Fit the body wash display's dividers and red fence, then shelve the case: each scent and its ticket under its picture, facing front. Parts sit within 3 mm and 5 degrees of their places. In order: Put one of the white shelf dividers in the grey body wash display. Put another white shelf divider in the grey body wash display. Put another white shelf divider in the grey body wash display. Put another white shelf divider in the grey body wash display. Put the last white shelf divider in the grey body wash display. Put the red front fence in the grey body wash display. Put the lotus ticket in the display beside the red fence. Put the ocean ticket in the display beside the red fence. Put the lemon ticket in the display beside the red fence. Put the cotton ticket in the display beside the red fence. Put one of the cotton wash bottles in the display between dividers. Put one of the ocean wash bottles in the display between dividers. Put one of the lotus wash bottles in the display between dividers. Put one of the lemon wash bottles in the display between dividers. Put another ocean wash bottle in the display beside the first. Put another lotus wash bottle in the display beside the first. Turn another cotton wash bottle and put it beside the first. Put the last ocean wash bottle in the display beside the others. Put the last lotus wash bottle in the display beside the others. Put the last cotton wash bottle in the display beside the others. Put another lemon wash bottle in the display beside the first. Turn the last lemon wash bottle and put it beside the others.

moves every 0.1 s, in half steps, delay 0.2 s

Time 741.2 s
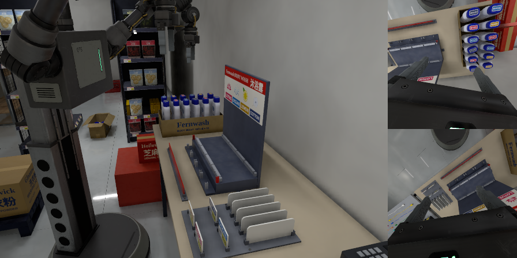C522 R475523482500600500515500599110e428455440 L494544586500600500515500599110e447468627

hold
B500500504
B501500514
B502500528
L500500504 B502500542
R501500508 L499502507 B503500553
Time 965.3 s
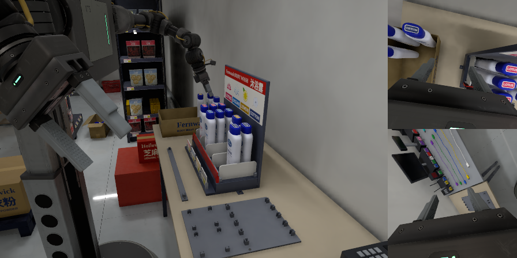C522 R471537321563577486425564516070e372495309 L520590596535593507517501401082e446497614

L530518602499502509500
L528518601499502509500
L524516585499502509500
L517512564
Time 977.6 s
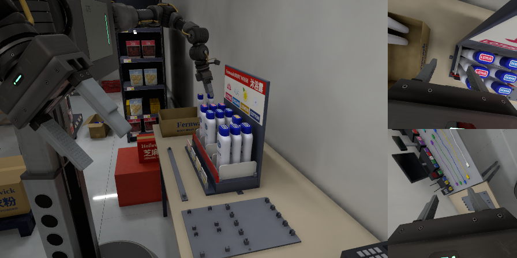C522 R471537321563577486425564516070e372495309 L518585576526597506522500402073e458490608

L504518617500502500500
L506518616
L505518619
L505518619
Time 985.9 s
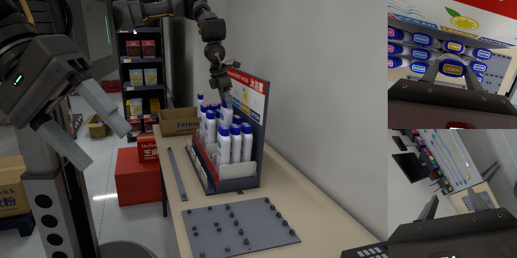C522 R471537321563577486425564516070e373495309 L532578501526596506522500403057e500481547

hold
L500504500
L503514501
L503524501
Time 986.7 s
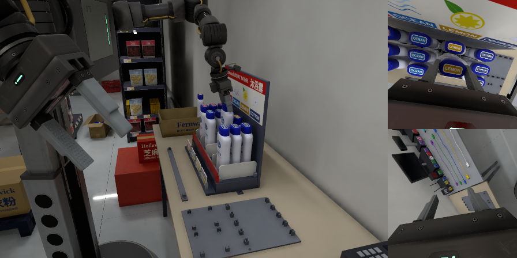C522 R471537321563577486425564516070e373495309 L532586501526596506522500403057e501486546

L499552503
L498536501
L498522501
hold
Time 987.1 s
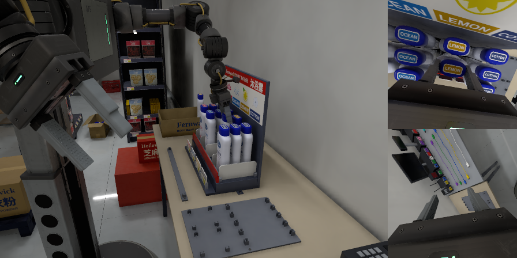C522 R471537321563577486425564516070e373495309 L532597501526596506522500403057e502495545

L497500499
hold
hold
hold
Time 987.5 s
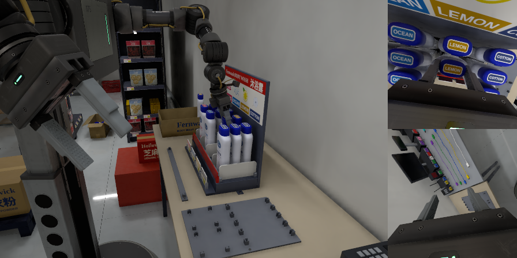C522 R471537321563577486425564516070e373495309 L532597501526596506522500403057e502496545

L500504500501500502515
hold
L498504501
hold
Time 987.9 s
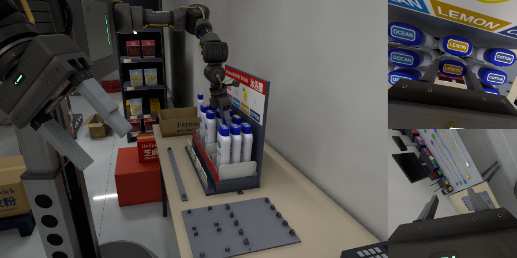C522 R471537321563577486425564516070e373495309 L532598500526596507522501403065e502496544

hold
hold
L498488501
L496472500
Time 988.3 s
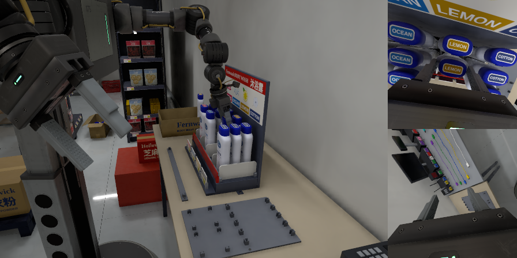C522 R471537321563577486425564516070e373495309 L532598501525596507522501403072e502496544

L488446498498498501500
L476420499497496503500
L457418515494484507500
L433446542489464511500e480458562
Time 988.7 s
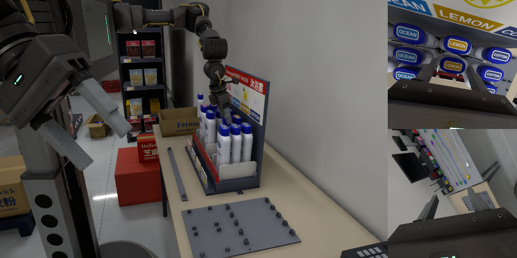C522 R471537321563577486425564516070e373495309 L530591500525597506523500403072e501489547

L428478572486448512500e472482585
L443494594486438508500e463496597
L460500609487434505500
L469502611487432501500
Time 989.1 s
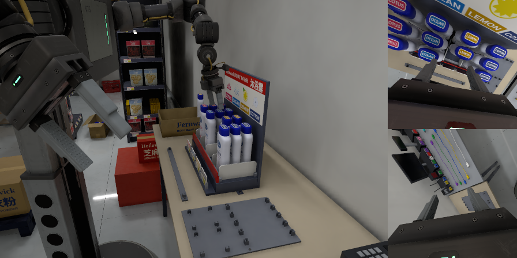C522 R471537320563577486425564517070e372495309 L518581510518598504547495412072e496484562

L475500609489434500500
L477502608491434499500
L477502608491434499500e428506594
L478502610490434497500e423504587
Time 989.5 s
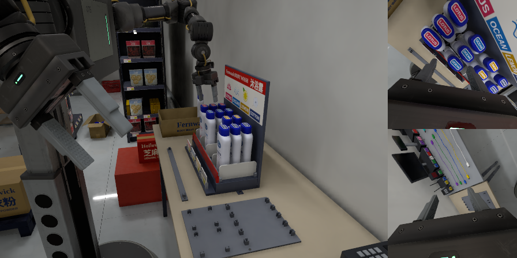C522 R471537321563577486425564516070e373495309 L513581532515599504582489444072e484486584

L478502610490434497500
L478502612490434497500
L478504612491434499500
L482504615491434499500
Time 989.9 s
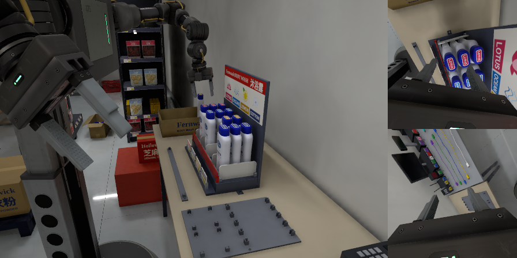C522 R471537321563577486425564516070e372495309 L508581554515599504598486488072e468487601

L484508616492436501500
L487510617492438501500e428510540
L491514618493438503500e444506527
L497516620494440502500
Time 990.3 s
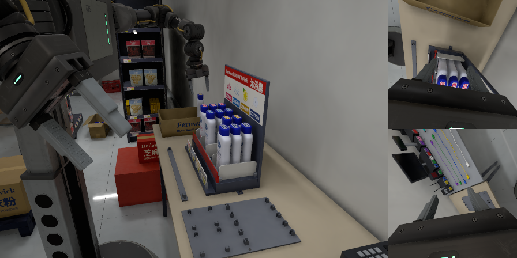C522 R471537321563577486425564516070e372495309 L505583578513599504593487534072e451490612

L498516619494442502500
L498514619495442504500
L497518620495442504500
L498518617495444504500
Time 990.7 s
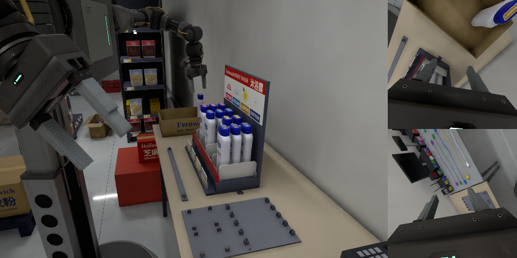C522 R471537321563577486425564516070e373495309 L504586602510599503571491569072e444493615

L498518619494442502500e515506494
L501518616494440502500
L505524608494438502500
L510532595494438502500
